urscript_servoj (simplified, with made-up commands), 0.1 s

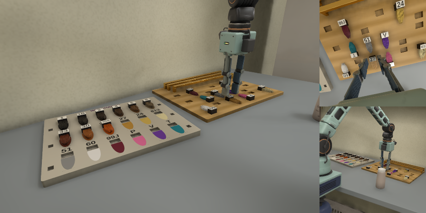R joints 13 32 -10 98 8 48 -20, 514 -181 54, 3 0 -100, -12 -99 0, 36. Torso joints 352. Base. Camera 156 405 275, 73 -56 -40, -62 -78 -4
servoj([0.2270, 0.5621, -0.1779, 1.7178, 0.1368, 0.8444, -0.3449])
rq_move(188)
set_torso([0.352])
set_base([0.000, 0.000, 0.0000])

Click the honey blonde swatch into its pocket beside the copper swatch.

servoj([0.2267, 0.5711, -0.1758, 1.7226, 0.1389, 0.8306, -0.3448])
